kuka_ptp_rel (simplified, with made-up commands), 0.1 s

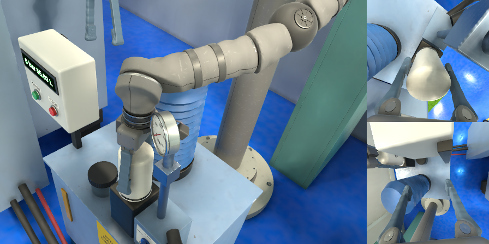R joints 83 40 -95 97 -114 72 -154, 581 -120 388, 16 30 -94, 20 -94 -27, 95. L joints 58 8 -55 35 75 -93 166, 680 181 206, 3 1 -100, 88 47 3, 95. Camera 954 569 791, -54 -52 -66, -76 64 12

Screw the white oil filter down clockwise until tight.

L: PTP_REL {A1 0.18, A2 -0.13, A3 -0.12, A4 -0.50, A5 0.23, A6 0.22, A7 -11.97}
L: GRIP(78.0)
